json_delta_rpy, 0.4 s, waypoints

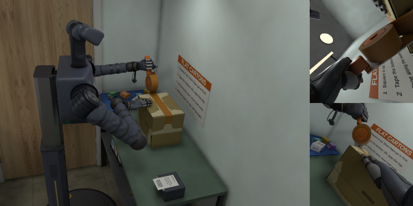R 393 175 176, 38 22 -90, 79 43 44, 30, tips 56 104 74, 27 144 97, 5 153 102, -18 145 97, -40 125 83. L 557 417 383, 97 -20 14, 24 87 -42, 0, tips 15 -57 112, 20 -39 78, 5 -34 76, -8 -29 74, -19 -30 74. Base. Camera 71 -1348 1153, 23 83 -50, 97 -22 8

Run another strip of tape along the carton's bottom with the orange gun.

{"right": {"position": {"x": 0.2, "y": -1.9, "z": 14.5}, "rotation": {"roll": -0.9, "pitch": 2.9, "yaw": -0.3}, "grip": 0.24, "thumb": {"thumb_x": 0.6, "thumb_y": 0.4, "thumb_z": 0.2}, "index": {"index_x": 0.2, "index_y": -4.3, "index_z": 4.4}, "middle": {"middle_x": 0.0, "middle_y": -10.0, "middle_z": 10.0}, "ring": {"ring_x": -0.1, "ring_y": -3.0, "ring_z": 3.3}, "little": {"little_x": 0.0, "little_y": 0.2, "little_z": 0.0}}, "left": {"position": {"x": -4.0, "y": 19.7, "z": -1.2}, "rotation": {"roll": 0.9, "pitch": 1.7, "yaw": 0.7}, "thumb": {"thumb_x": -0.6, "thumb_y": -18.1, "thumb_z": -11.8}, "index": {"index_x": -0.3, "index_y": 3.3, "index_z": -6.9}, "middle": {"middle_x": 1.1, "middle_y": 1.5, "middle_z": -4.6}, "ring": {"ring_x": 0.2, "ring_y": -0.2, "ring_z": -4.2}, "little": {"little_x": 3.0, "little_y": 1.9, "little_z": -5.1}}}
